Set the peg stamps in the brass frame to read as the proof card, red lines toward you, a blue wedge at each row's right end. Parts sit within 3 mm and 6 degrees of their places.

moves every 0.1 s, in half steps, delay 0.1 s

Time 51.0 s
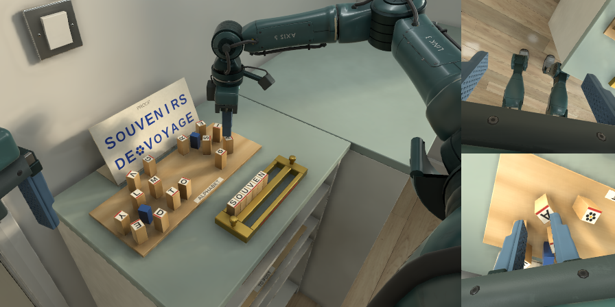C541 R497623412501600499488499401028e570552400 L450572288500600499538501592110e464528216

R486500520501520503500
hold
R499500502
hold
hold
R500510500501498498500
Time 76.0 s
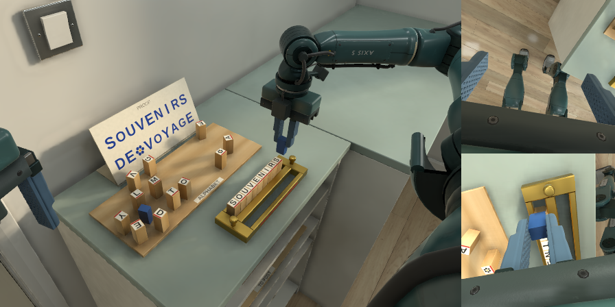C541 R530618395500600500580500440019e606563395 L450572288500600499538501592110e464528216

hold
hold
R500506500
R502516501
R502532501
R500544500
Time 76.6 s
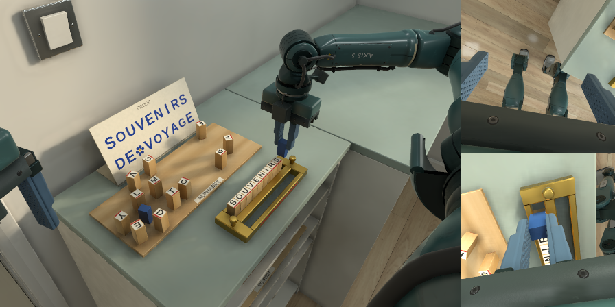C541 R530621396500600500580500440019e606563395 L450572288500600499538501592110e464528216

R500544500
R500534500
R500520500
hold
hold
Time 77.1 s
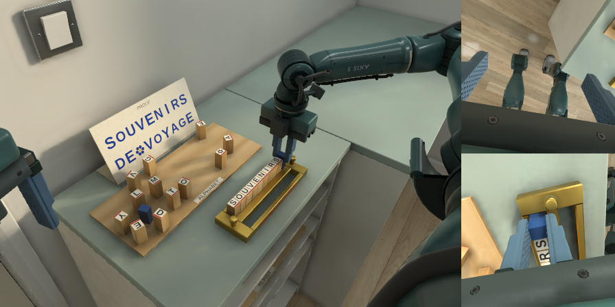C541 R530630395500600500580500440019e605563396 L450572288500600499538501592110e464528216

hold
R500508500
R500516500
R500516500
R499512502
R499508502
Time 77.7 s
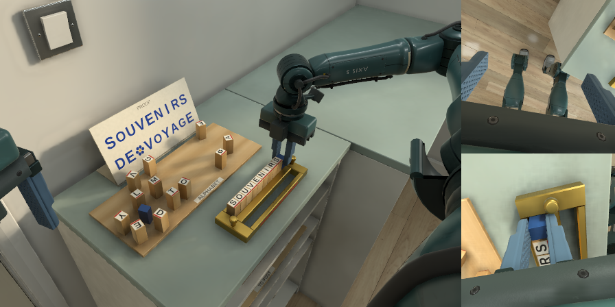C541 R530632395500600500580500440019e605563396 L450572288500600499538501592110e464528216

hold
hold
R500502500500500500510
R500502500500500500509
R500502500
